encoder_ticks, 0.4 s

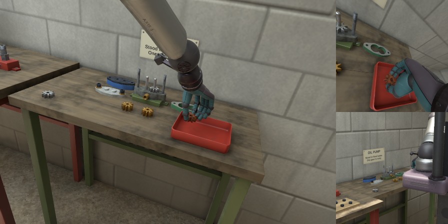R joints 75 57 19 80 17 14 -50, 404 -530 60, 0 0 -100, 83 -56 0, 25, tips 15 27 124, 20 67 125, 4 67 125, -12 62 122, -28 63 109. Torso joints 699. Base. Camera -213 -498 389, 88 6 -47, 14 -98 14
2905,2693,2265,2955,2243,2212,1477,25,15,27,124,20,67,125,4,67,125,-12,62,122,-28,63,109,699,0,0,2048

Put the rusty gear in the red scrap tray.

2911,2738,2284,2970,2237,2155,1460,11,16,45,118,20,57,122,4,59,122,-12,62,122,-27,63,110,699,0,0,2048
